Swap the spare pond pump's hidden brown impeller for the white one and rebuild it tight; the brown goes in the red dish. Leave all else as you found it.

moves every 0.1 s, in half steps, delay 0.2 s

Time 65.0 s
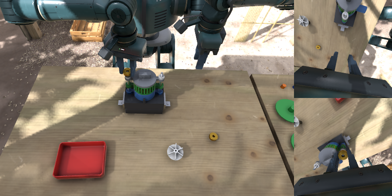C554 R487613356500600500400500506027e414571373 L543604359500600500501500600032e608564393

R500500498500426502500
R500500498500478502510
R500500498500542500509
R500500498500592500500
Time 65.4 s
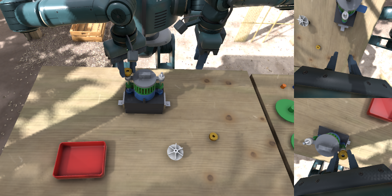C554 R487613356500600500417500444027e415573372 L543604359500600500501500600032e608564393

R500500502500616500500e499474510
R500500502500618500500
R498500500500618500500
R500500500500618498500e499474512
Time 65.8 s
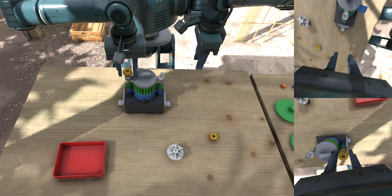C554 R487613355500600500400500507036e415569374 L543604359500600500501500600032e608564393

R500498500498618498500
R500498500500618500500
R500500500500618498500
R500500500500618498500e503470516
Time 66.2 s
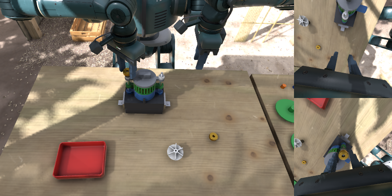C554 R487613356500600500441500581036e415564376 L544604359500600500501500600032e608564393

R500500500500620498500
R500500500500618500500
R500500500500618500500e507470516
R500500500500618498500
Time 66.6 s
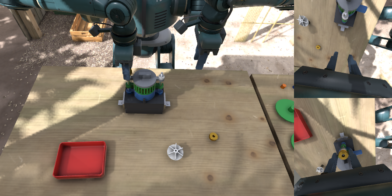C554 R487613355500600500524500597036e415558379 L544604359500600500501500600032e608564393

R500500500500618498500
R500500500500618500500e511466519
R502498500500618500500
R500498500500616498500
